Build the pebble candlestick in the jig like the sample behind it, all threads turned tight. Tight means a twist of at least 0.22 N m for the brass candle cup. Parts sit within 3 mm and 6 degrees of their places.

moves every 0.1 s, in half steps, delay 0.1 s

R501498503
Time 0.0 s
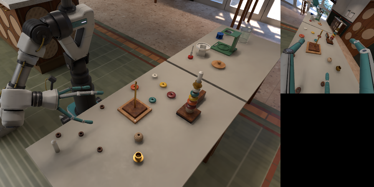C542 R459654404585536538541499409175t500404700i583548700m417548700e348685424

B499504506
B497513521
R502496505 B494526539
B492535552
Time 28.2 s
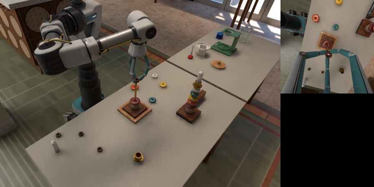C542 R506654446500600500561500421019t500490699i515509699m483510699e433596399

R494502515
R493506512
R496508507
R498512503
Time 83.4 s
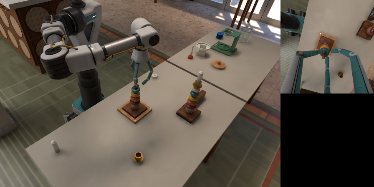C542 R512661448500600501563501422026t500482699i518511699m484509699e438600400

R571534599t500483500i515508500m485509500
R547548612t500486500i511506500m487507500
R531554619499502497500
R523556621
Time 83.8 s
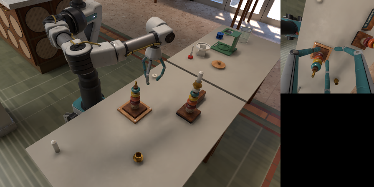C542 R526666462499600500563501422061t500463699i533519699m469518700e456601409

R520558622
R519558621
R519558621
R519558623500502500500
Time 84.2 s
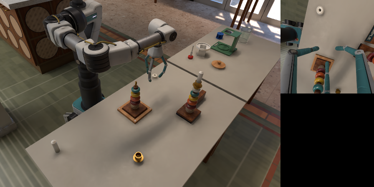C542 R530676482500600500562500422067t500460699i535520699m465520700e468606419

R520558622e566526577
R520558622
R520558622
R520558622
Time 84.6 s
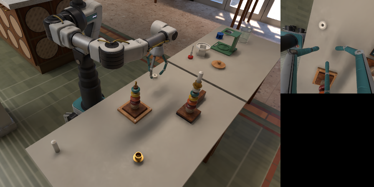C542 R533686503499600500562500421067t500460699i535520699m465520700e480610432

R518562618
R519562609501502498500
R511562579
R507556546
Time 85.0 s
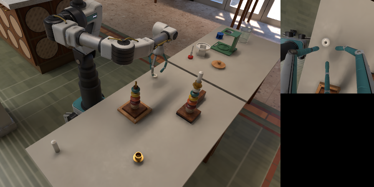C542 R537697523499600500562500421067t500460699i535520699m465520700e490617448

R502538520
hold
hold
hold
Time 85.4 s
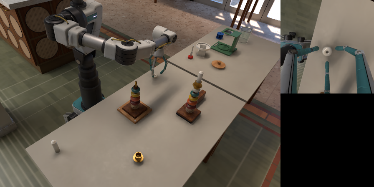C542 R538705528500600500561500421067t500460699i535520699m465520700e491621453

hold
R498508499t500502500i498499500m503499500
R498520499t500505500i496497500m505498500
R498530499
R500530500t500504500i496497500m505497500
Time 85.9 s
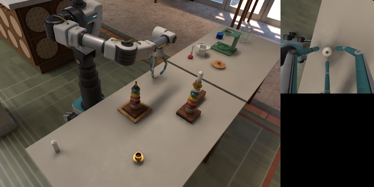C542 R538706528500600500561500421063t500462699i533519699m467519700e491622453

R501522503t500504500i496498500m505497500
R499512502t500504500i496498500m505497500
Rt500504500i496498500m505497500
R499500502t500504500i496498500m505497500
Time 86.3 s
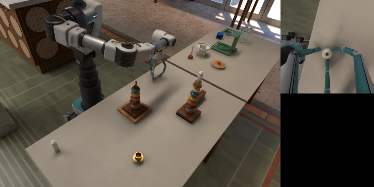C542 R538710528500600500561500421051t500467699i528516699m473516700e491624454

Rt500504500i496498500m505497500
Rt500504500i496498500m505497500
Rt500504500i496498500m505497500
Rt500504500i496498500m501499499
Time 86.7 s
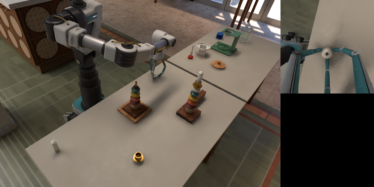C542 R538711528500600500561500421040t500472699i524514699m479513700e491624454

Rt500503499i496497499m505497498
R499496502t500506498i490494497m510494496
R498480499t500510497i486491495m516491495
R497458493
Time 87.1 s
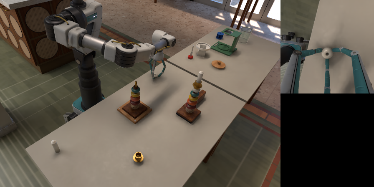C542 R538711528500600500561500421038t500473699i523513700m480512699e491624454

R487434471m514492496
R476420443m513492496
R468416418
R461418405
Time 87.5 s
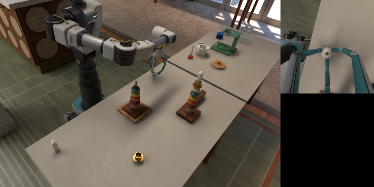C542 R536702524500600500561500421036t500474699i522512699m481511699e490619449

R459420401
R457422400
R458424398
R459424401
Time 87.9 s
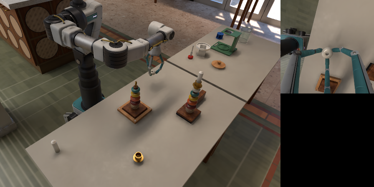C542 R530688507501600500561500421036t500474699i522512699m481511699e481611433

R459424401
R459422401
R460422399
R459422401
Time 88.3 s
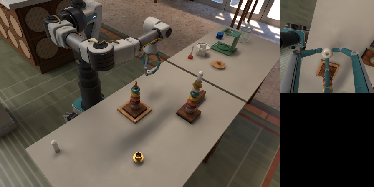C542 R523676490501600500561500421036t500474699i522512699m481511699e468605419

R459424401
R459424401
R459424401e415470451
R460428399e413474455
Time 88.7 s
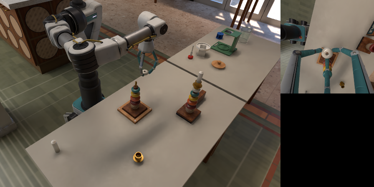C542 R516663472500600500561500421036t500474699i522512699m481511699e454600408

R458440395e409480457
R458458395
R465486414
R475506441
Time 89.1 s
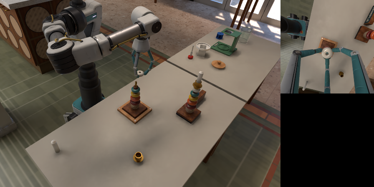C542 R509653454500600500561500421036t500474699i522512699m481511699e439596401

R487512471
hold
hold
hold
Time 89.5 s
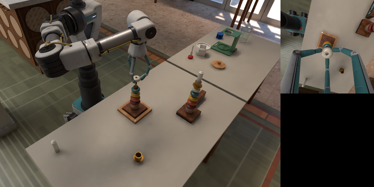C542 R506654446500600500561500421036t500474699i522512699m481511699e433598398

R500498504
hold
R500498504
hold
R500498504
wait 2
R499498502
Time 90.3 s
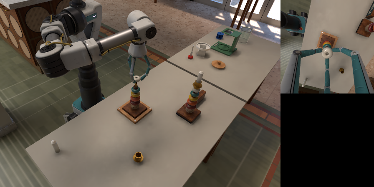C542 R506654446500600500561500421036t500474699i522512699m481511699e433598398

R498498499
R497502498t500511497m512492496
R498506499
R499510502
R499516502
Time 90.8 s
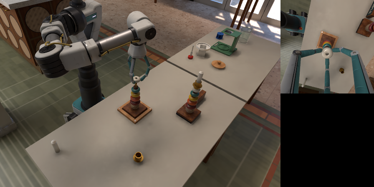C542 R505655446500600500561500421036t500474699i522513699m481511699e433598398

R498526503
R498536503
R500540504
R501536503
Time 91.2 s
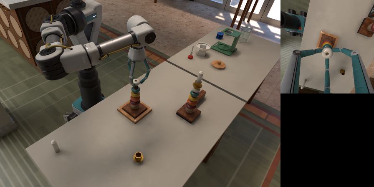C542 R505660446500600500561500421036t500474699i522513699m481511699e432600398

R499522502
hold
R500500504
R500498504
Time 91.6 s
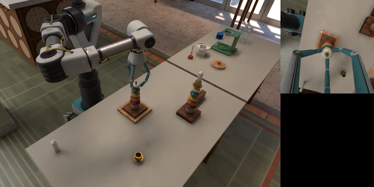C542 R505664446500600500561500421036t500474699i522513699m481511699e432603397

hold
Rt500510498i487490496m513493497
R499498502500498500500t500505499i493495498m506496499
R501498503500496500500t500500499i500500501m500499500
R499488502500494500500t500499500i501501500m499500500
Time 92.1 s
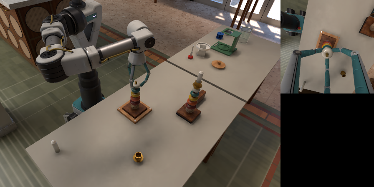C542 R505664446500600500561500421037t500474699i522513699m480511700e432603397

R498466499t500499500i501501500m499501500
R490452478t500498500i502501499m499501499
R479450445t500498500i502501500m498501500e452484487
R470470410500502500500t500493500i506504500m491505500e431494482
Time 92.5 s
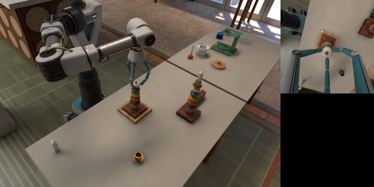C542 R505660445500600500563500423041t500472699i524514699m479512700e432601397

R472494388500504500500i506503500m491505500e425506481
R483520380500506500500t500496501e435516484
R498540382499510502500
R510554385497512501500
